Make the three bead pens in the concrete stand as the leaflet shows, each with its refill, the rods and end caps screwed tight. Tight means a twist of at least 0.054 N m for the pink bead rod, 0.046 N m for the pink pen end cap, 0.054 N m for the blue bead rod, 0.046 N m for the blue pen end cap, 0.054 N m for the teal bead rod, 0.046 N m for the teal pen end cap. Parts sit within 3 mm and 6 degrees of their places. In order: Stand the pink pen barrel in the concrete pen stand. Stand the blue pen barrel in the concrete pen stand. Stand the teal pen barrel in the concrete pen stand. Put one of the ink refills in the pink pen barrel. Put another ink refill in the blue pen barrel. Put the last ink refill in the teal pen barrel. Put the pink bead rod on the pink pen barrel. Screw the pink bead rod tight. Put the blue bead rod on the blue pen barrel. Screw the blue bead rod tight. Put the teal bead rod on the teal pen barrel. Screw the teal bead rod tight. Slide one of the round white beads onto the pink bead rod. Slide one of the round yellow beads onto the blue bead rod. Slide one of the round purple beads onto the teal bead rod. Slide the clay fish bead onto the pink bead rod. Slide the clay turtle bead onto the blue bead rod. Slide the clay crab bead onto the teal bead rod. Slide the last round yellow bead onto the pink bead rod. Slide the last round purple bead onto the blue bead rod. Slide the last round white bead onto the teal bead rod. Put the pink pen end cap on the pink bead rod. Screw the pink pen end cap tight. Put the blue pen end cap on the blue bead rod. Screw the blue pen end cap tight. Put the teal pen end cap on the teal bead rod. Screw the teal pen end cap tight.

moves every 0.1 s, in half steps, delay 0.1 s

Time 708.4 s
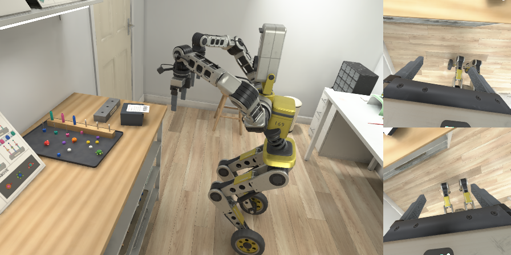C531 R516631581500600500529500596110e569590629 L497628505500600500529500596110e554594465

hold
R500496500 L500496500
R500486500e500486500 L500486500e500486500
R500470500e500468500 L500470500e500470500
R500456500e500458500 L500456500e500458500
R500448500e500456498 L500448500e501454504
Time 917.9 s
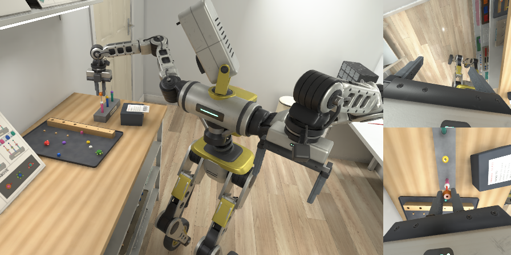C531 R398653559500600500600500506019e468586572 L557596355500600500419500558110e613561396

hold
R500500500
hold
R500506500
R500518500
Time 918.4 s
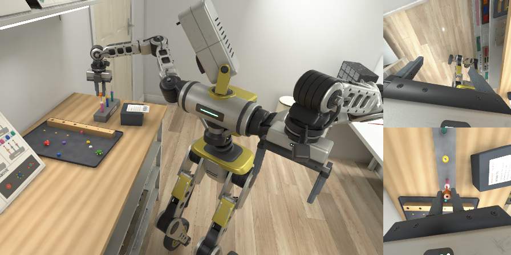C531 R398653559500600500600500506019e468587572 L557596355500600500419500558110e613561396

R500526500
R500530500
R500528500
R498520500
R498512500e498510502
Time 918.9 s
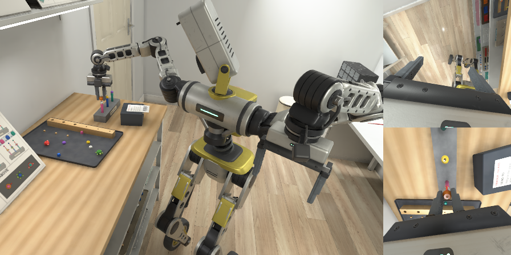C531 R398660559500600500600500506019e467588573 L557596355500600500419500558110e613561396

hold
hold
hold
hold
R500500500500502500515
hold
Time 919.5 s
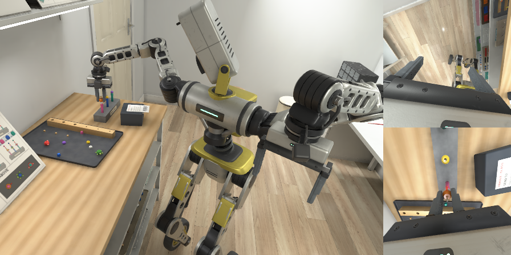C531 R398661559500600500600500505025e467589573 L557596355500600500419500558110e612561396

R500500500500500500500
hold
R500490500
R500470500
R502446498
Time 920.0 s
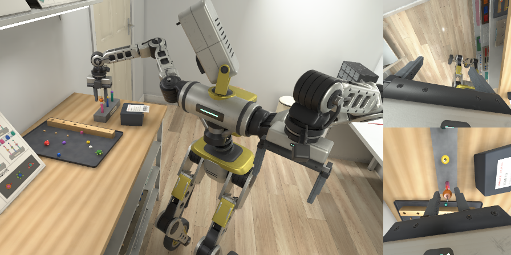C531 R398658559500600500600500505034e467588573 L557596355500600500419500558110e612561396

R503430493500498500500
R506442474500494500500
R512476446500488500500
R519510422502482500500
R522530407500480500500
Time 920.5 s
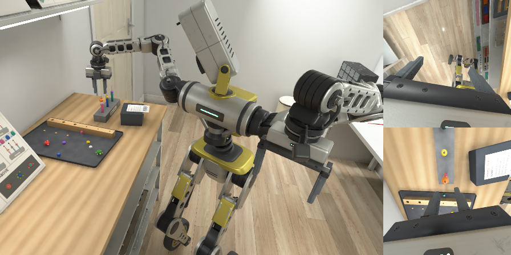C531 R400647551500600500599500511034e468584572 L557596355500600500419500558110e612561396

R522538401500478498500e477512497
R524542400500478498500
R524542400498478500500
R524542400498478500500
R524540400500478500500
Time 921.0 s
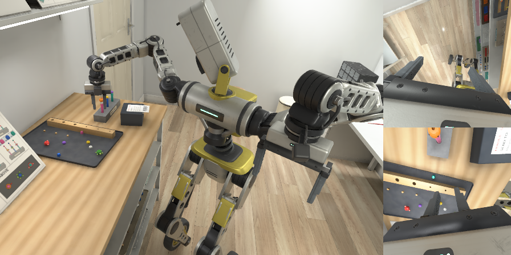C531 R407659522500600500594500533034e459587569 L557596355500600500419500558110e612561396

R522542401500478500500
R522542401500478500500
R524542400498478500500
R523540402498478500500
R522538407500480500500
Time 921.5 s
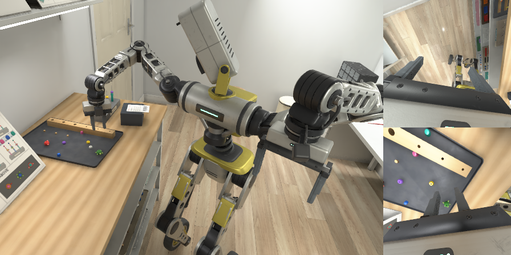C531 R412669498500600500587500550034e441596560 L557596355500600500419500558110e612561396

R519532422500484500500
R514522444500488500500
R507512468498492500500
R503506487
hold
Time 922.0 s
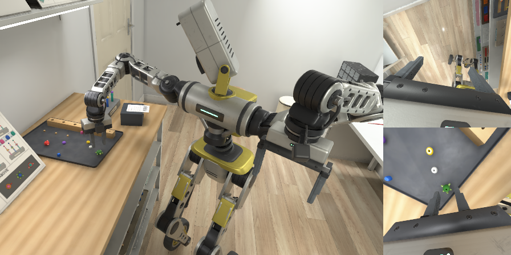C531 R416675483500600500580500560034e431605552 L557596355500600500419500558110e612561396

hold
hold
hold
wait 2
R498514498
R498530498
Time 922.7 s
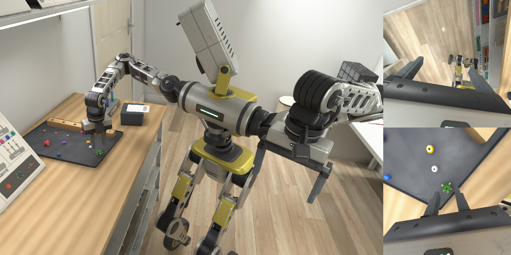C531 R416676483499600500580501560034e431605552 L557596355500600500419500558110e612561396

R500538498
R500536500
R500532500
R500524500
R500512500
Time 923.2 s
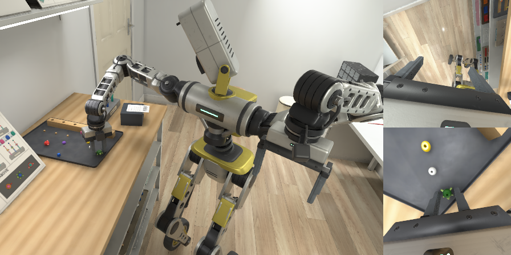C531 R416685482500600500580500560034e430608550 L557596355500600500419500558110e612561396

hold
hold
R500500500502500500488
hold
hold
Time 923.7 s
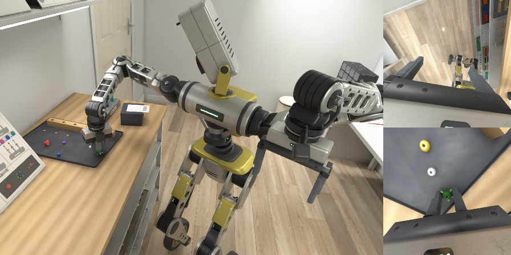C531 R416686482500600501580500560026e430608549 L557596355500600500419500558110e612561396

hold
R500496500498500500495
R500480500
R499458504
R496440517500504500500
R494430538502508500500e532468534
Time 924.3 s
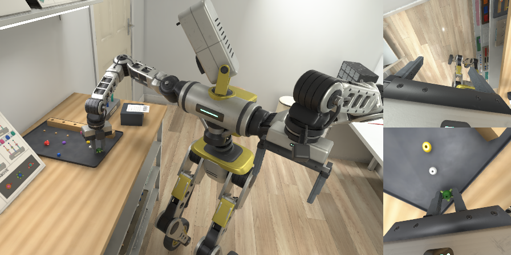C531 R416679483499600500581501559026e432604552 L557596355500600500419500558110e612561396

R488434564502516500500
R487444587500522498500
R485450598500524498500
R484450600500524500500
R482452601500524500500
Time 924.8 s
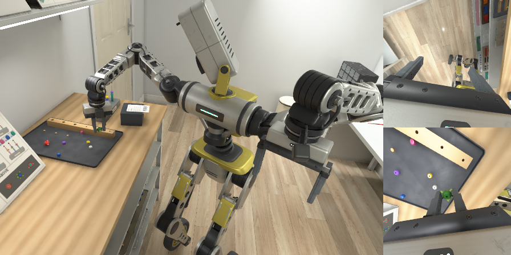C531 R412663503500600500589500545026e450591565 L557596355500600500419500558110e612562396

R482454601502524500500e571476533
R482458601502524500500
R482462603500524500500
R483468604500524500500
R481472607502524500500
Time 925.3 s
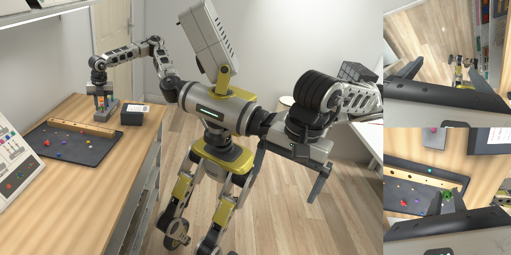C531 R407652530500600499597500524026e467585572 L557596355500600500419500558110e612561396

R481476607502524500500
R482480609502524500500
R482482609500524500500
R482484609500524500500
R481486605502522502500e499510504
